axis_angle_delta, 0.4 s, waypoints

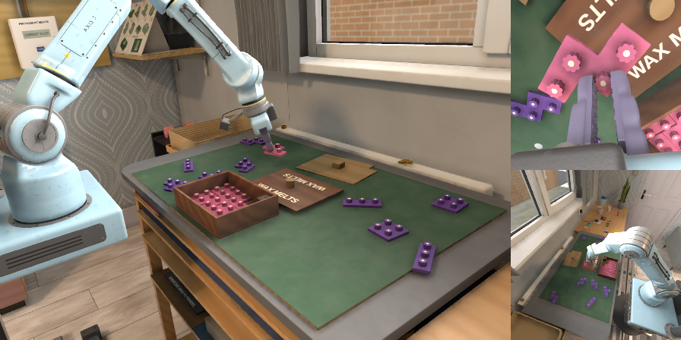R 576 -100 111, 23 -14 -96, -51 -86 0, 12. Base. Camera 17 -918 431, 49 79 -37, 83 -55 -8

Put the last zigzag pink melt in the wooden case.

position: -12.8 -9.3 -1.0; rotation: 0.00 0.04 -1.00 11.7; gripper: 1.0
base: 0.0 0.0 0.0
